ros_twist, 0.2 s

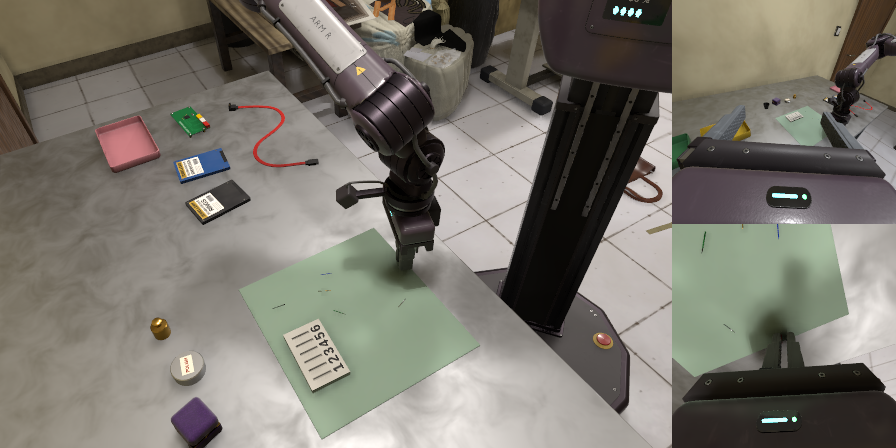R 299 -246 14, 0 0 -100, -84 -54 0, 8. L 483 98 323, 25 -95 -18, -96 -26 2, 110. Camera 815 -111 624, -64 -31 -71, -39 92 -5

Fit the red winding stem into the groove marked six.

right_twist: {linear: {x: -0.021, y: -0.021, z: -0.005}, angular: {x: 0.00, y: 0.00, z: 0.70}}
right_gripper: {position: 0.009}
left_twist: {linear: {x: 0.000, y: 0.000, z: 0.000}, angular: {x: 0.00, y: 0.00, z: 0.00}}
left_gripper: {position: 0.110}
